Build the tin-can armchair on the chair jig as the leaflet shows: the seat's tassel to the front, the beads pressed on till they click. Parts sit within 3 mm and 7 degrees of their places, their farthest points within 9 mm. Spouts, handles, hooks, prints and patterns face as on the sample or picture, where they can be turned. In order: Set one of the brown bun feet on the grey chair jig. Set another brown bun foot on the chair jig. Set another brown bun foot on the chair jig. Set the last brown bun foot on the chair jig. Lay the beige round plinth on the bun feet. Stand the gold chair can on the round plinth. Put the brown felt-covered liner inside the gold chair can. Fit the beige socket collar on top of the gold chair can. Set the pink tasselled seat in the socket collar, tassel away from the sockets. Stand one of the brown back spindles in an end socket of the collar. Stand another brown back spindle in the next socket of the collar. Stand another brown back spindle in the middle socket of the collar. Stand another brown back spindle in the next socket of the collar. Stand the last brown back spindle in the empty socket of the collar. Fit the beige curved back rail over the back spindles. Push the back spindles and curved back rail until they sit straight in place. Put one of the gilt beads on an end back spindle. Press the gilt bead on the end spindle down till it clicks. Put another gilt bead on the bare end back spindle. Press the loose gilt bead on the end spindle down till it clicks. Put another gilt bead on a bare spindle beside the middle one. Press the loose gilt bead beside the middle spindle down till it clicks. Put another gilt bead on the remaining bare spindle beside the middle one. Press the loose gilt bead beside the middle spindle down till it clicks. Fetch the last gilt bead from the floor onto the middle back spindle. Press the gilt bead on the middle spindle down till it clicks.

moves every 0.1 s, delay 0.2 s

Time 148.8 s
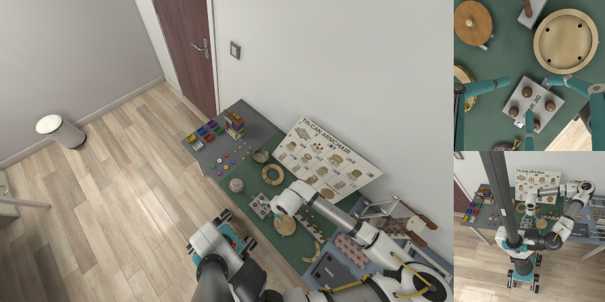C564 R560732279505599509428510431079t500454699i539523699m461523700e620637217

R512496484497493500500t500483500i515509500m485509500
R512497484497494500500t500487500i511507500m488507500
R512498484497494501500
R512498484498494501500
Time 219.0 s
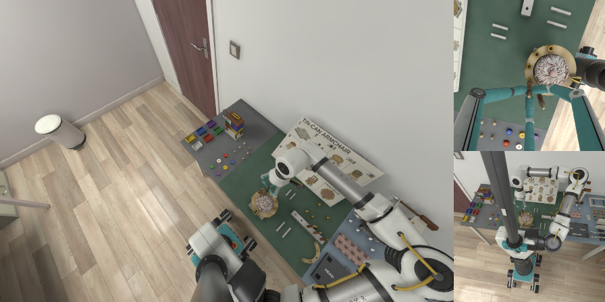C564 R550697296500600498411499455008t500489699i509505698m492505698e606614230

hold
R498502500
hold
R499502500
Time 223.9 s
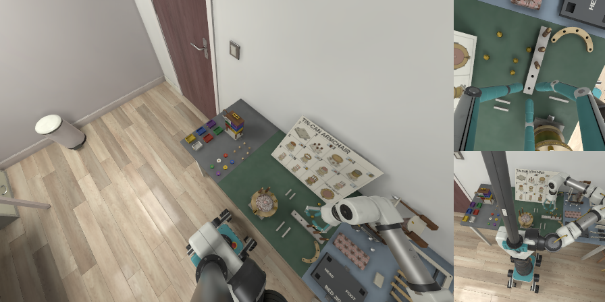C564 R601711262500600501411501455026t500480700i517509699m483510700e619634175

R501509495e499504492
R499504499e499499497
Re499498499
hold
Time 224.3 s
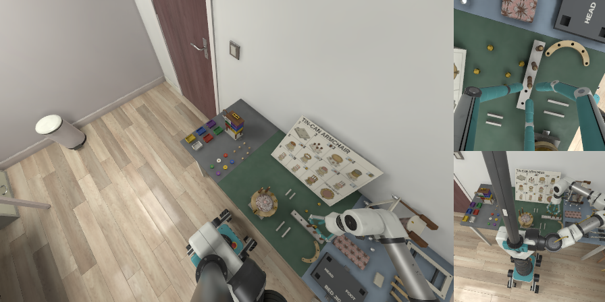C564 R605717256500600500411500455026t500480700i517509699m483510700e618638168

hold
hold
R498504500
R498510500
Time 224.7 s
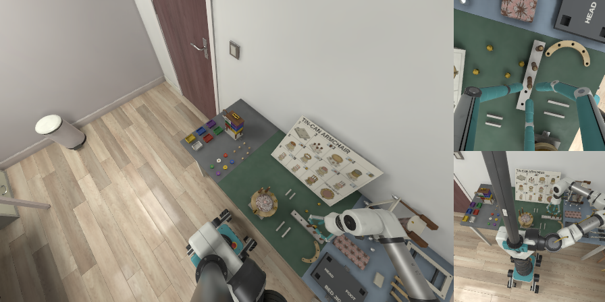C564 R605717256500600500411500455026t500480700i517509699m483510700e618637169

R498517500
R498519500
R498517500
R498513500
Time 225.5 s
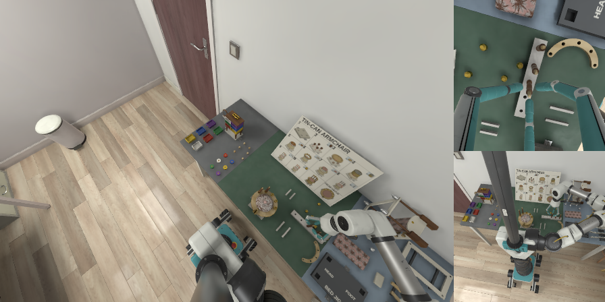C564 R604726256500600500411500455026t500480700i517509699m483510700e619640169

Rt500506500i493496500m507496500
Rt500506500i491495500m509495500
Rt500506500i496498500m504497500
Rt500502499
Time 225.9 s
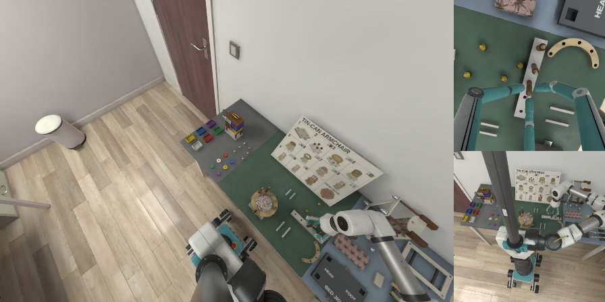C564 R604726256500600500411500455017t500485700i513507700m487507700e619640169

Rt500506498i494497498m506497498
Rt500508497i490494496m510495496
hold
hold
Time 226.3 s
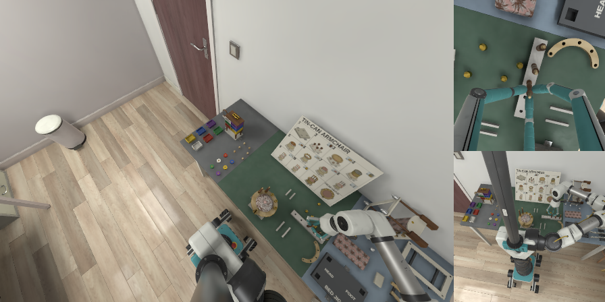C564 R604726256500600500411500455008t500489699i509505699m491505699e619640169

R499492500m508495497
R498484501500499500500
R491475507500496500500
R481469514499491501500
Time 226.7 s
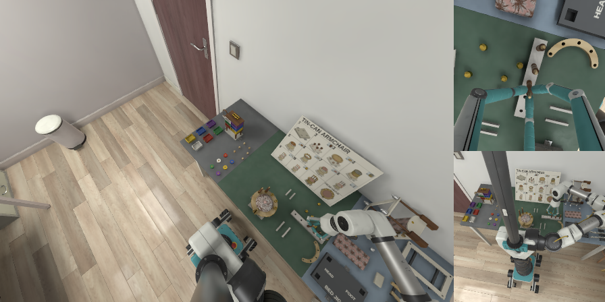C564 R604725256500600500411500455007t500490699i509505699m491505699e619640169

R471467523499487501500
R463467529499484501500e502478535
R458470532499483502500
R456471533499482502500
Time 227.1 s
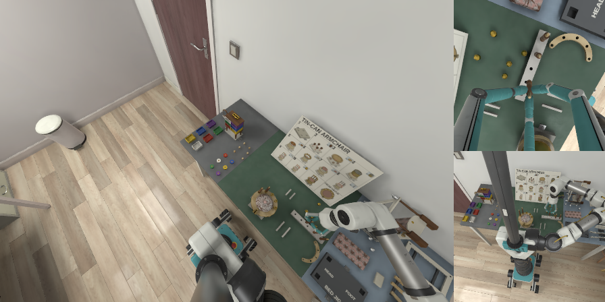C564 R598715261499600499416499445007t500490699i509505699m491505699e619636174

R456473534499482502500
R456474534499482502500
R456474534499482502500e493483547
R455475534499482502500e490483548
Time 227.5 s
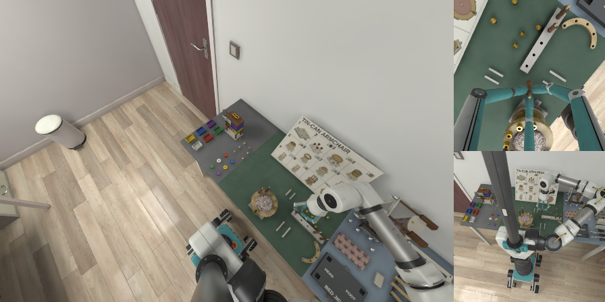C564 R584705273498600498430497428007t500490699i509505699m491505699e620628191

R456476534500483503500
R457479533500483503500
R461485531500485503500
R465492526500487502500
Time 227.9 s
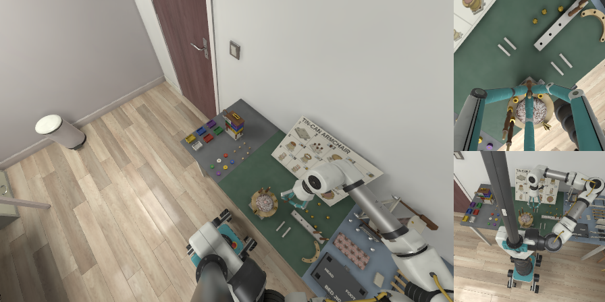C564 R569697284496600496447494415007t500490699i509505699m491505699e617622209

R476501517500491501500
R488507508
R497507502
hold
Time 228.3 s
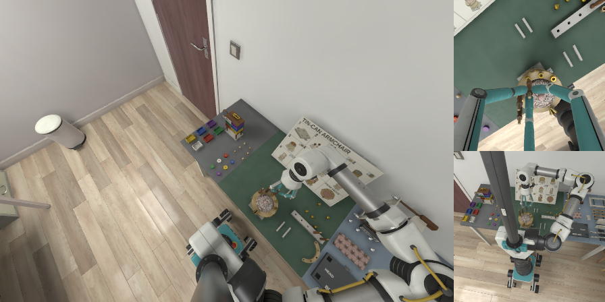C564 R558695292494600494461493408007t500490699i509505699m491505699e613620223

hold
hold
R498501500500500501500
R498502500
R499503500
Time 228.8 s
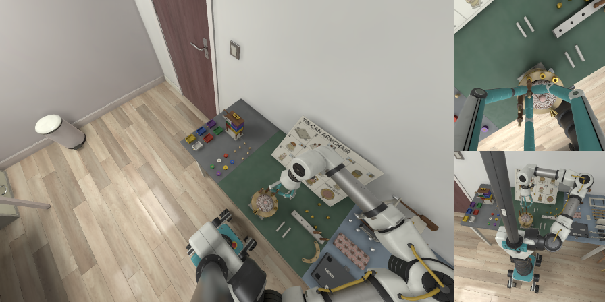C564 R558697293494600495461493408007t500490699i509505699m491505699e613622223

R499502500
R499502500
hold
R498502500499500500500
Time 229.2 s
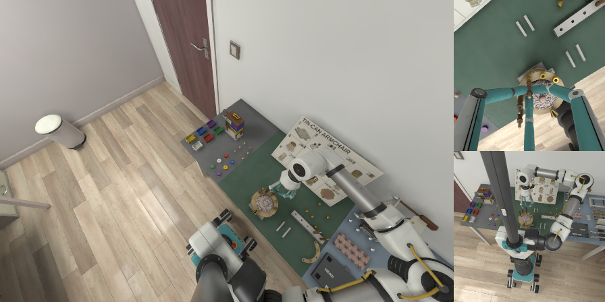C564 R558698293493600495461492408007t500490699i509505699m491505699e613622223

R498502500
R498502500
R498502500
hold
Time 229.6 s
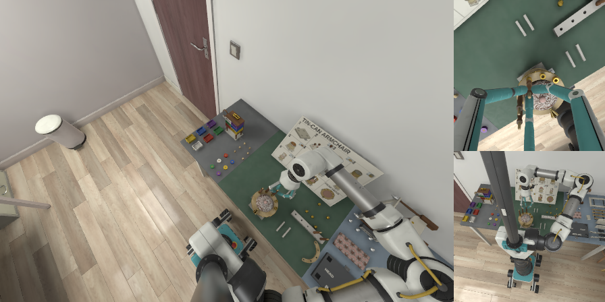C564 R558699293493600494461492408007t500490699i509505699m491505699e613623224

hold
hold
R498500499502500498500
R496499498504500497500
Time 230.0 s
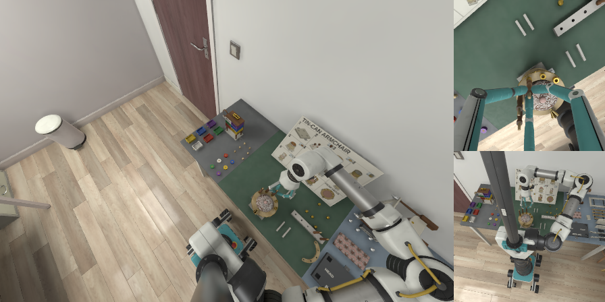C564 R558699293493600494461491408007t500490699i509505699m491505699e613623224

R495498497505500496500
R495498496504500497500t500505499i494497498m506496498
Rt500502499i498499499m502499499
R498499499501500499500t500499500i501500500m499500500
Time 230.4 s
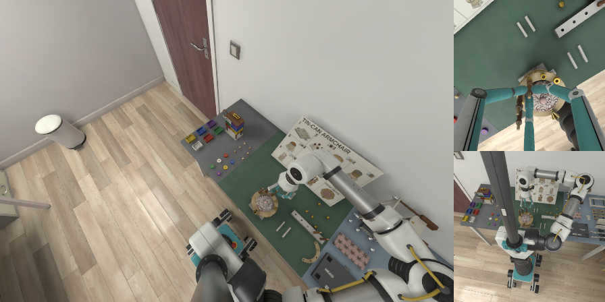C564 R557699292496600498461497408007t500490699i509505699m491505699e613622223

Ri501500500m499501500
Rt500498500i502501500m499501500
Rt500497500i502501500m498501500
Rt500494500i505503500m495503500
hold
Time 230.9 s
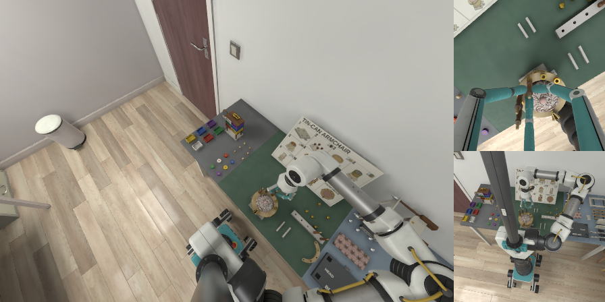C564 R557699292497600499461498408011t500488699i510506699m490506699e613621222

hold
Rt500499500
hold
hold
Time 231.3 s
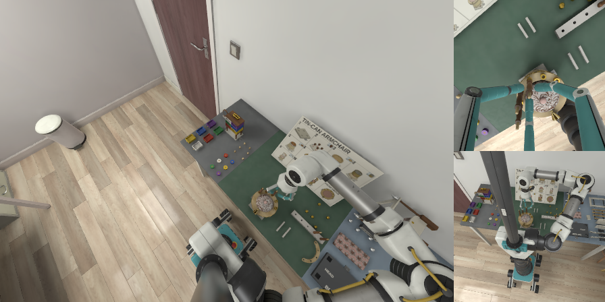C564 R557699292497600499461498408022t500482699i515509699m485509699e613621222

R498492500e499494496
R499485500t500499500
R502478497500501499500
R508478492500503499500t500498500i502501500m498501500
R521487482500505500500
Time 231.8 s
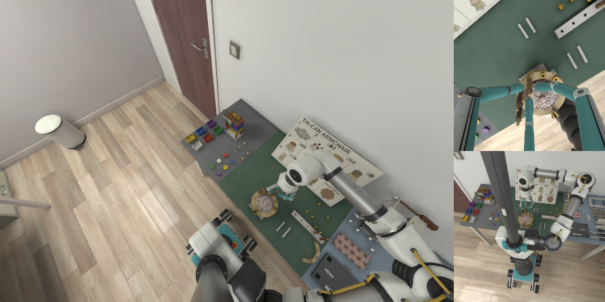C564 R557696292497600499461498408023t500482699i515509699m485509699e612619222

R533500473500507500500i501501500m499501500
R541510467500508500500
R543516464500509499500
R543518464499510499500e512518447
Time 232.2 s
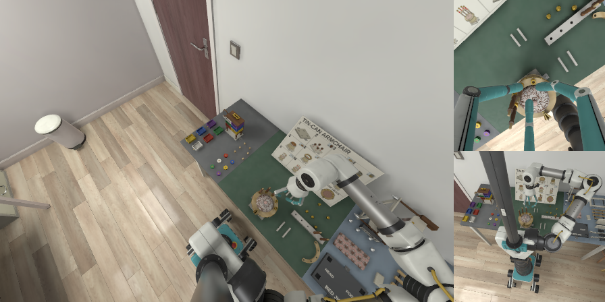C564 R566693285498600500455499411026t500480699i517510699m483510700e615619213

R543519464499510499500e509518446
R543519465500509499500
R543519465500509499500
R542520465500509499500
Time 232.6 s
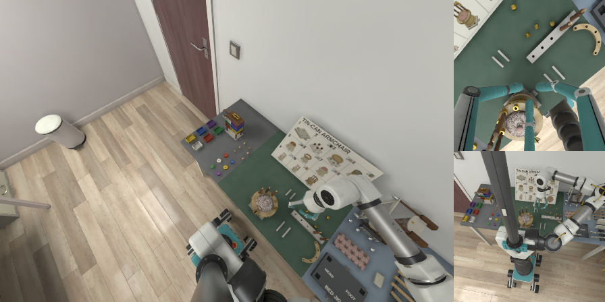C564 R581699273498600500445499417026t500480699i517510699m483510700e619625194

R542521466499510499500
R541521466499509499500
R540521468500509498500e493518456
R536521470500508498500
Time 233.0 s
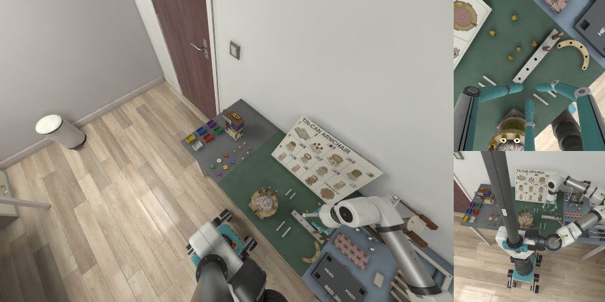C564 R597707261499600500436499423026t500480699i517510699m483510700e620633177

R530520474500508499500
R521517482500506499500
R513513489
R506507495500502499500
